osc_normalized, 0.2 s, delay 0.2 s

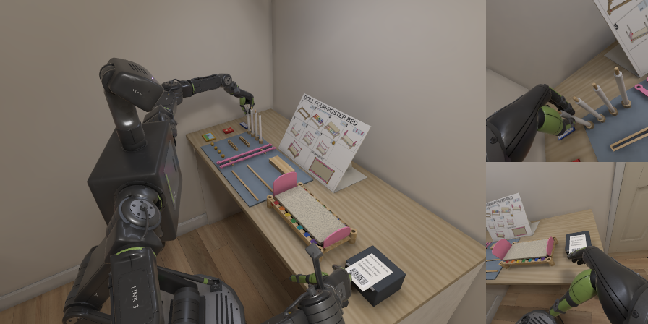R 448 -285 181, -25 71 -66, 97 18 -18, 96, tips 15 -12 123, 21 106 124, 4 106 125, -13 107 122, -28 104 102. L 393 747 144, 4 1 -100, -92 -38 -4, 4, tips 15 -36 125, 23 -52 126, 6 -57 126, -10 -40 64, -21 -40 58. Base. Camera 271 -718 839, 4 82 -57, 99 -10 -7

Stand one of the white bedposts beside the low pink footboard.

[0.000, 0.000, 0.000, 0.000, 0.000, 0.000, -1.00, 0.000, 0.000, 0.000, 0.000, 0.000, 0.000, 0.000, 0.000, 0.000, 0.000, 0.000, 0.000, 0.000, 0.000, 0.000, -0.002, 0.004, 0.165, 0.000, 0.000, 0.000, 1.00, 0.000, 0.000, 0.000, 0.000, 0.000, 0.000, 0.000, 0.000, 0.000, 0.000, 0.000, 0.000, 0.000, 0.000, 0.000, 0.000, 0.000, 0.000]
